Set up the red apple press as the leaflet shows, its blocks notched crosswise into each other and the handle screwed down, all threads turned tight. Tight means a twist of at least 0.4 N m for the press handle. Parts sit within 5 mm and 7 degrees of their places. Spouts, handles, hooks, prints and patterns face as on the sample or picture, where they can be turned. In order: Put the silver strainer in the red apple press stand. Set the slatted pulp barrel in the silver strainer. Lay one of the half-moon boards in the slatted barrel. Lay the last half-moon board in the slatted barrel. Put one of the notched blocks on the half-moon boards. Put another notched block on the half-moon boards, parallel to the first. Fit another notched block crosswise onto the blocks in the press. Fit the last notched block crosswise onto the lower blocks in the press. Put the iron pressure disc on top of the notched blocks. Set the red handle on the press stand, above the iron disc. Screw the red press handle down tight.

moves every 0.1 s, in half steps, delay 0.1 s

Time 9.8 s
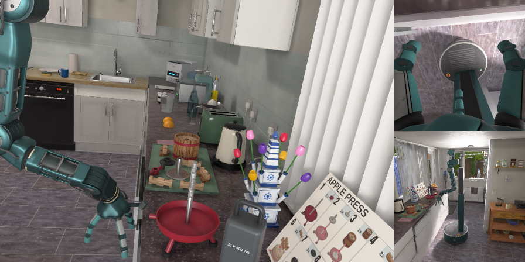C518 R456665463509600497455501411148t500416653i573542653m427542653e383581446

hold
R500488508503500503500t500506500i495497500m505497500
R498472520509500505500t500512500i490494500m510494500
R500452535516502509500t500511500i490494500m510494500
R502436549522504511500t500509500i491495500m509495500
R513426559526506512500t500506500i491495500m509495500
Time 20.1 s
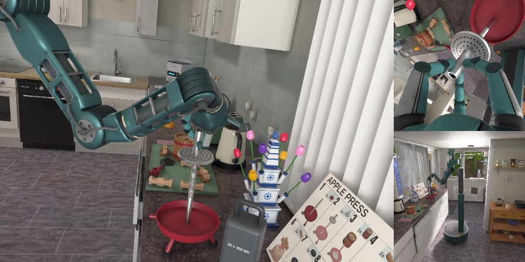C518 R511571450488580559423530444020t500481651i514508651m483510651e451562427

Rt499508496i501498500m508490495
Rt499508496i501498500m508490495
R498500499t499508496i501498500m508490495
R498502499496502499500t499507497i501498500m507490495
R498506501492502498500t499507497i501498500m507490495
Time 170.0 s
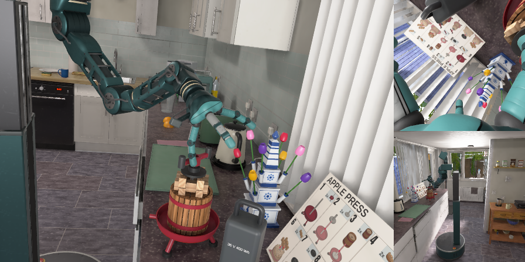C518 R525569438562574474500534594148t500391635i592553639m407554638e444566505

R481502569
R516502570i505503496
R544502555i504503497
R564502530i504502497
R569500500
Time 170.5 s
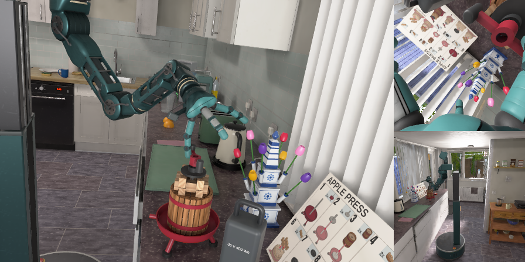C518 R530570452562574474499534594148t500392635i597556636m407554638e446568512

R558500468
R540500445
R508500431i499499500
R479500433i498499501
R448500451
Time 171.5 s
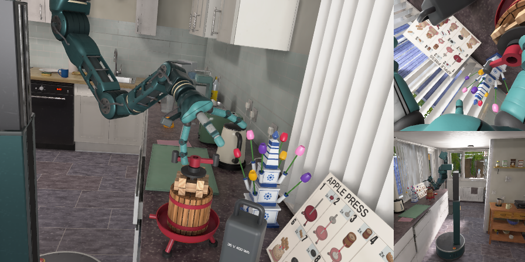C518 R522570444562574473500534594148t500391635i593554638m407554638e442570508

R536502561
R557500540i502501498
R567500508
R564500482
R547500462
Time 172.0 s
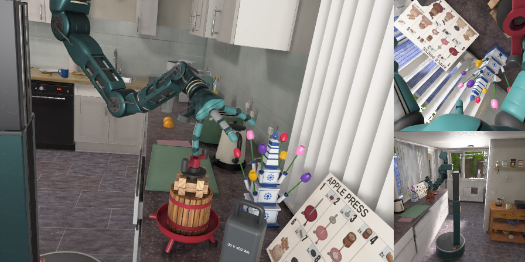C518 R535571451562574474499534594148t500391635i596555637m407554638e449565512

R527500452i500500499
R505500449i500500499
R491500453
R482500463
R478500470i503502498
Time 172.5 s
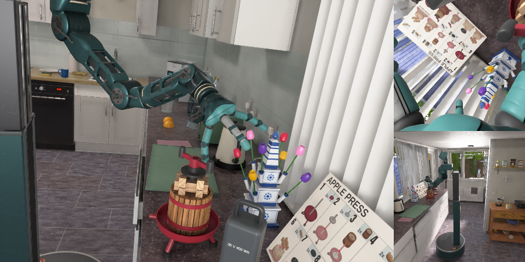C518 R537571440562574474500533594148t500391635i592553639m407554638e450558505

R475500480i504502497
R475500486i504502497
R477500493
R480502496
R492498500
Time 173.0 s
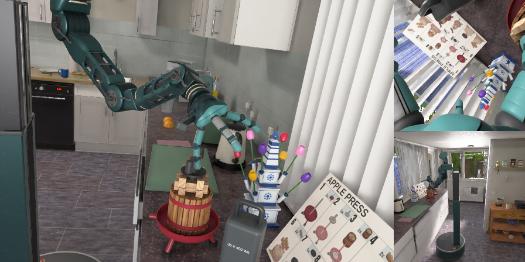C518 R531571436562574474500534594148t500392635i594554637m407554638e447561504

R504492501t500503503i498499501m503498502
R515478505t500509507i492495505m508495505
R521464506t500512510i489494508m511494508
R519446508t500511509i489494508m510494508
R510438507t500510507i491495507m510494508
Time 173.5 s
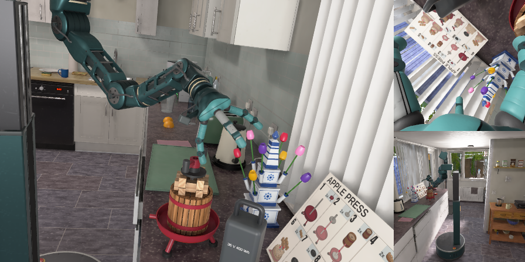C518 R535564437562574474500534594148t500403645i585549644m417548645e450556503

R503456505t500510506i489494508m511494507
R499484502t500510505i489494506m511493505
Rt500508504i489494504m511494503
Rt500507502i490494502m509495501
Rt500506500i490494500m510494500
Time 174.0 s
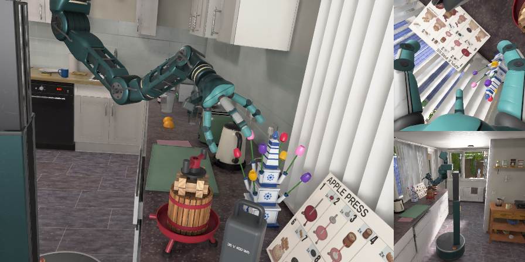C518 R535559438562574474500534594143t500417653i569540653m433539653e452554503

Rt500506500i490494500m510494500
Rt500507500i491495500m504498500
Rt500510500i496498500m504498500
Rt500509500i497498500
Rt500502500i498499500
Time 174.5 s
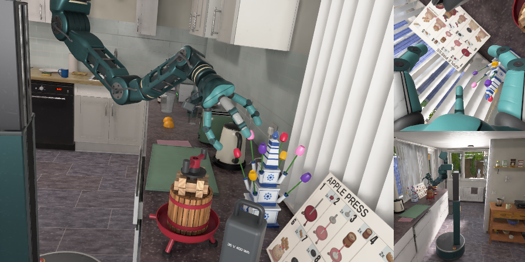C518 R535559438562574474500534594118t500431653i558533652m442533652e452554503

Rt500501501i492495501m508495501
Rt500499500i499500500m501500500
Rt500501500i499500500m501500500
R491502503500496506500t500504499i503502499m497502499
R480506511502494513500m498501500
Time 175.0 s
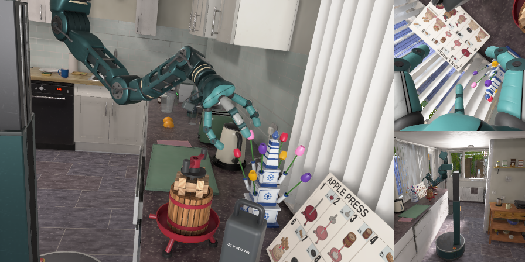C518 R535559438561575474498534594113t500433653i555532653m445532653e452554502

R468510515505490518500i502501500
R460514521506488523500
R451516525506484527500
R446518527508482530500
R444520527509482532500
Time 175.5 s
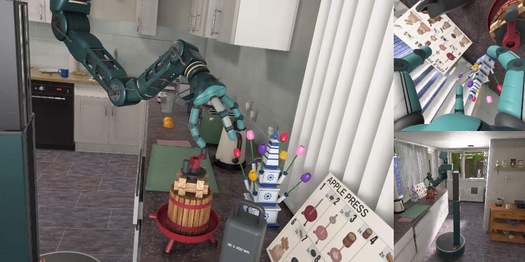C518 R522564444544589486478526594114t500435652i557533653m443533653e450556501

R444520527509482532500
R444522527507480531500
R444524525508480530500
R449530522508482528500
R456534520507484525500
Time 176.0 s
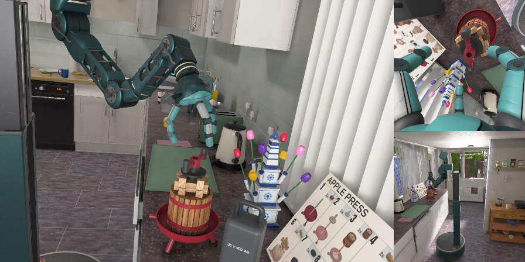C518 R507571451520598497458511590114t500435652i557533653m443533653e448557500

R468536517504488522500
R478534512501492517500
R490522505
R498510501501498504500
hold
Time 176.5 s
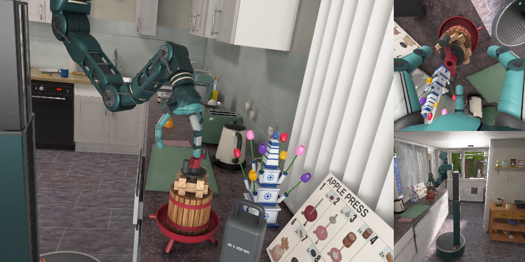C518 R503576453510599499452506588114t500435652i557533653m443533653e446560501

R500498500
R500500500
R500510500501500498500
R500522500
R498532499
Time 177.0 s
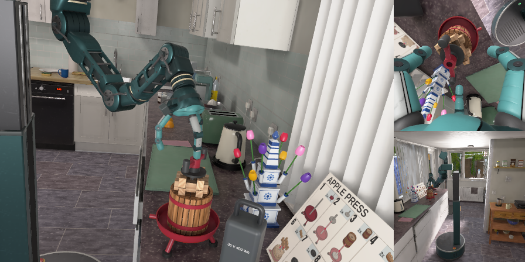C518 R503579453511599500452505587114t500435652i557533653m443533653e446561502

R500532500500502500500
R499524504500510500500
R500512506500520500500
R501504509500530500500
R503502511500536500500
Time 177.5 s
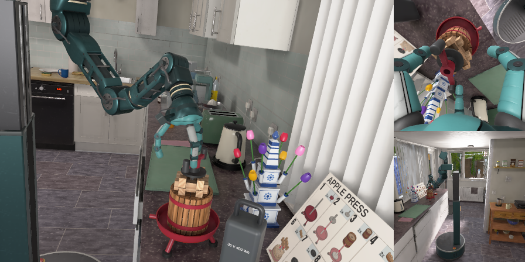C518 R502584454511599499464505593114t500435652i557533653m444533653e445563504

R505498512500538500500
R505498512500538500500
R505500512500538500500
R505500510500538500500
R504500507500526500500m499501499
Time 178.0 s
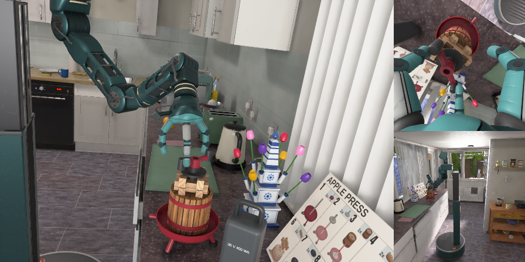C518 R503584457510599495497505600113t500434652i557533653m445532653e449561508

hold
Rt500501501
Rt500502501m497502500
R501498498500502500500
R501498502500512500500m497502500
R505500506500524500500t500502500
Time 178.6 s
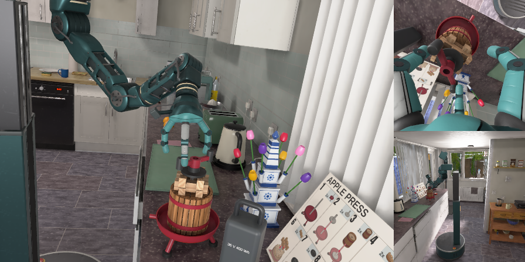C518 R503584457510599494502505600114t500434653i557533653m444532653e450561508

R506500506500530500500m497502499
R506500506500532500500
R506500506500532500500
R506500506500532500500
R505500504500522500500
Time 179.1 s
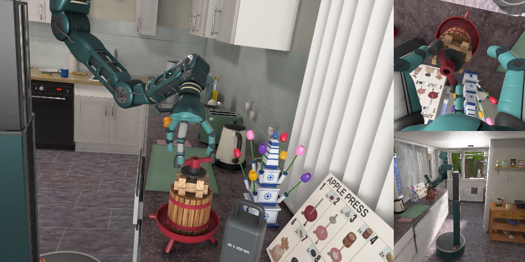C518 R505584459508599492527506596114t500434653i557533653m444532652e454557509

Rm496502500
Rt500503500
Rm495503500
hold
hold
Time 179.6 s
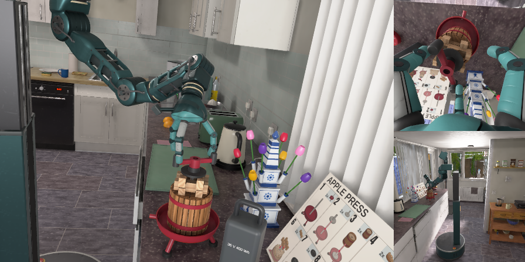C518 R505584459507599492533505594114t500435653i557533653m444532653e455556509

R504500501500512500500
R505500504500520500500
R507500504500526500500
R506500502500526500500t500503500m495503499
R504500501
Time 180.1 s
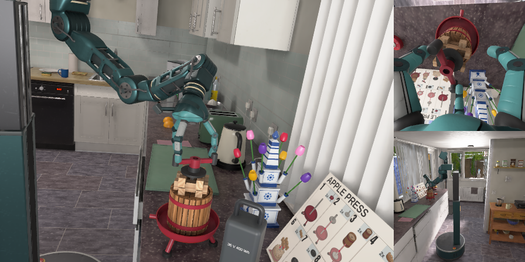C518 R506584460507599491544505590114t500433652i557533653m445532653e457553510

Rt500504500
R501500498500506500500t500505500m493504498
hold
hold
hold
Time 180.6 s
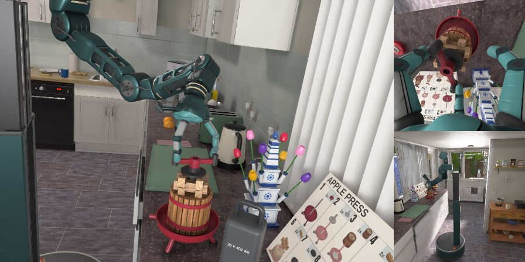C518 R506584460506599491548505588113t500435652i557533653m444532652e457552509

R504498501500518500500
R507498504500528500500
R506498502500524500500t500504501m493504499
hold
Rt500507501m491505499
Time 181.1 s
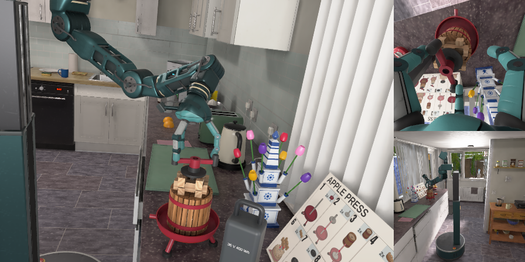C518 R507584461505599491557505582114t500432652i557533653m446531652e459548509

hold
R499500498498504499500t500507501m491505499
R497500497498494499500
R495498496500482500500t500506500m491505499
R495488496500476500500
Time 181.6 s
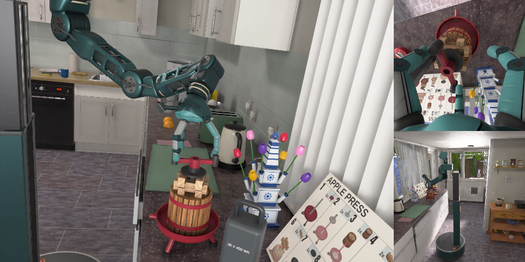C518 R507583460506599490551505586115t500439653i557533653m439535652e458550509

R494476498500478500500t500499500m500500499
R496452499500486500500t500496500m506497501
R494432498500492500500t500491500i503502500m503498501
R481418486t500487500i508505500m496502501
R465420470t500484500i512507500m490506501
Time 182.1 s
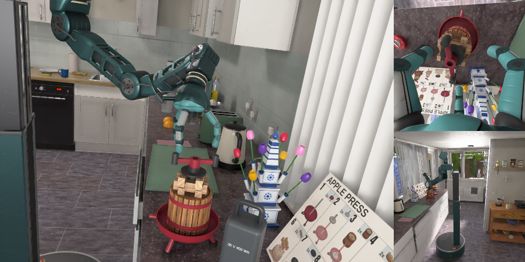C518 R505572459507599491540505591119t500433653i558534653m440535652e458548507

R448436453t500487500i514508499m487508499
R437458441t500490499i510506499
R436480443t500492498
R449492455t500496498
R472500475
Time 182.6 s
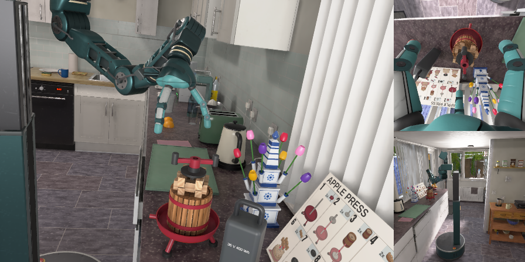C518 R491560446507599491541505591148t500414652i575543652m426543652e453546497

hold
hold
R501500502t500500501
hold
R498500499
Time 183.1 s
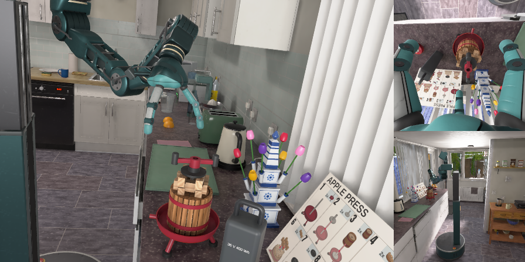C518 R489560444507599491541505591148t500413652i575543652m426543652e452546497

hold
hold
hold
hold
hold
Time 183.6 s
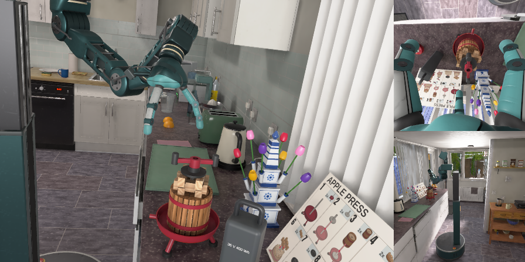C518 R489560444507599491541505591148t500414652i575543652m426543652e452546497

hold
hold
hold
hold
hold
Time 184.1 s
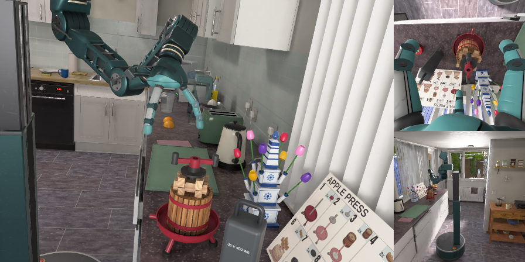C518 R489560444507599491541505591148t500414652i575543652m426543652e452546497

done
